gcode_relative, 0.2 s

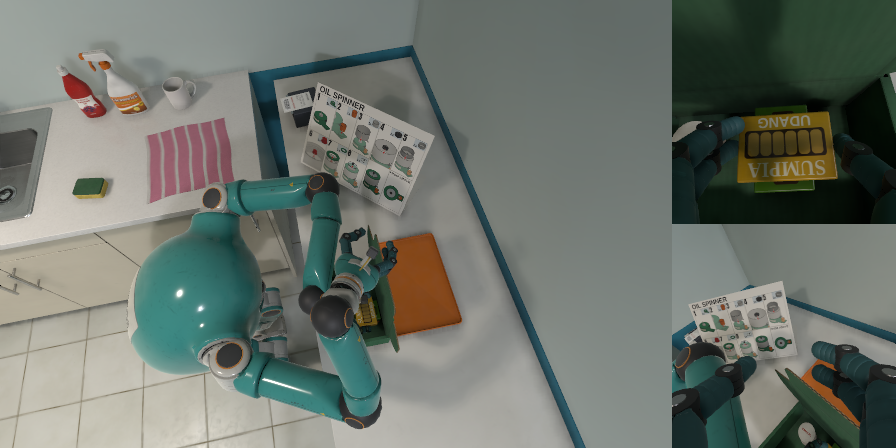R 477 -79 389, 51 73 -46, 73 -65 -22, 48, tips 0 -33 146, 12 32 146, -12 32 147. L 452 -141 61, 56 0 -83, -11 -99 -7, 78, tips 0 51 145, 12 -42 146, -12 -47 147. Base. Camera 361 -421 1164, 5 46 -89, 98 -19 -4

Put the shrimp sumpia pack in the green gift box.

T1 G91 G1 X0.0 Y0.0 Z0.0 A0.0 B0.0 C0.0 S48.5
T2 G91 G1 X-5.9 Y8.3 Z17.2 A-0.1 B-0.6 C-1.5 S86.1
T2 M100 (thumb) 0.0 2.9 0.0
T2 M100 (index) 0.0 -4.8 -0.1
T2 M100 (middle) 0.0 -3.0 0.0
